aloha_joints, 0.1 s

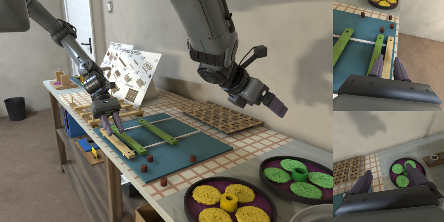R joints 89 69 -124 106 -3 -37 -74, 600 -396 209, 82 -6 -57, -8 -100 0, 94. L joints 49 41 -105 110 -12 -10 -137, 300 -30 64, 6 -78 -63, -100 -7 0, 31. Torso joints 512. Base. Camera 50 -813 418, 48 81 -33, 86 -50 0
[0.862, 0.716, -1.828, 1.925, -0.204, -0.180, -2.392, 0.33, 1.559, 1.204, -2.167, 1.853, -0.060, -0.644, -1.286, 1.00, 0.512, 0.000, 0.000, 0.000]

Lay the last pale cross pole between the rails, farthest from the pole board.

[0.867, 0.711, -1.828, 1.921, -0.212, -0.172, -2.394, 0.33, 1.558, 1.204, -2.167, 1.854, -0.059, -0.643, -1.286, 1.00, 0.512, 0.000, 0.000, 0.000]
